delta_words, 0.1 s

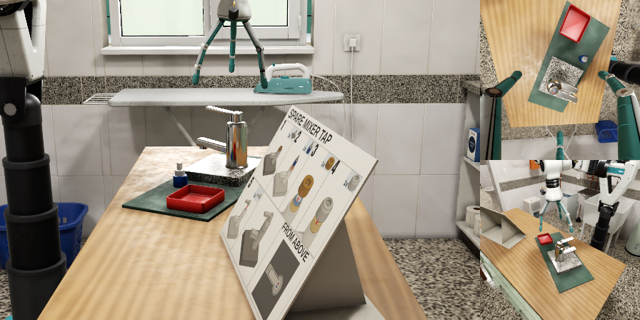R -24 210 1531, -6 99 11, -86 -11 50, 175, tips 0 -96 200, 83 48 200, -83 48 200. Camera 484, 0 27 96, 100 0 0

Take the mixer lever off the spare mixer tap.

R right 8 up 7 away 21 tipnear 4 ccw 5 tipright 3
